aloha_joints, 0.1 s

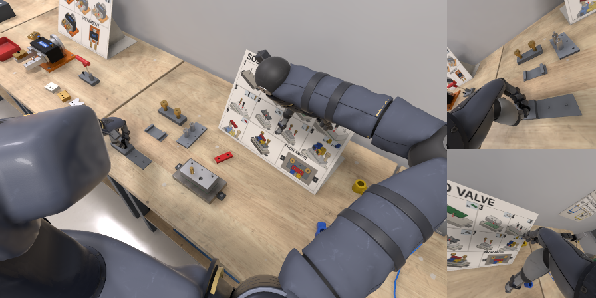R joints 113 42 -108 106 -106 103 -61, 543 -255 252, 0 0 -100, 50 -87 0, 96, tips 15 -12 123, 21 106 124, 4 106 125, -13 107 122, -28 104 102. L joints 85 68 -109 111 44 -44 61, 531 310 46, 0 0 -100, -100 8 0, 4, tips 16 -36 125, 24 -55 126, 7 -55 126, -10 -40 62, -21 -39 56. Torso joints 758. Base. Camera 22 -191 799, 59 16 -79, 23 -97 -3
[1.482, 1.180, -1.909, 1.930, 0.776, -0.771, 1.068, 0.04, 0.016, -0.036, 0.125, 0.024, -0.055, 0.126, 0.007, -0.055, 0.126, -0.010, -0.040, 0.062, -0.021, -0.039, 0.056, 1.978, 0.736, -1.879, 1.856, -1.851, 1.790, -1.067, 1.00, 0.015, -0.012, 0.123, 0.021, 0.106, 0.124, 0.004, 0.106, 0.125, -0.013, 0.107, 0.122, -0.028, 0.104, 0.102, 0.758, 0.000, 0.000, 0.000]

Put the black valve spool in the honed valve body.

[1.512, 1.149, -1.891, 2.004, 0.779, -0.856, 1.110, 0.00, 0.015, -0.042, 0.122, 0.023, -0.052, 0.124, 0.006, -0.050, 0.124, -0.010, -0.040, 0.059, -0.021, -0.040, 0.054, 1.976, 0.737, -1.880, 1.856, -1.853, 1.788, -1.068, 1.00, 0.015, -0.012, 0.123, 0.021, 0.106, 0.124, 0.004, 0.106, 0.125, -0.013, 0.107, 0.122, -0.028, 0.104, 0.102, 0.758, 0.000, 0.000, 0.000]
